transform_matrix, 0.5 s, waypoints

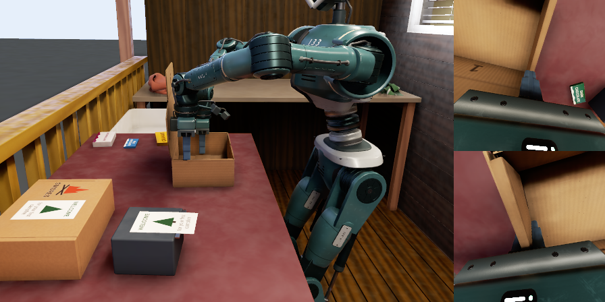R 440 -135 25, 2 0 -100, 6 100 0, 11. L 502 134 101, 1 -2 -100, 4 100 -2, 0. Base. Camera 523 1174 476, -12 -94 -33, -99 13 1
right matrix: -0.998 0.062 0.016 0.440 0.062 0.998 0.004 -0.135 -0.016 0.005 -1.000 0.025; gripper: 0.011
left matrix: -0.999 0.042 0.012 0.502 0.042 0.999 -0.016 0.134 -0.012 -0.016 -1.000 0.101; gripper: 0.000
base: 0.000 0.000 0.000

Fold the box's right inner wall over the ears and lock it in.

right matrix: -0.998 0.062 0.003 0.440 0.062 0.998 0.010 -0.136 -0.003 0.011 -1.000 0.013; gripper: 0.007
left matrix: -0.999 0.042 0.004 0.502 0.042 0.999 -0.010 0.136 -0.004 -0.010 -1.000 0.091
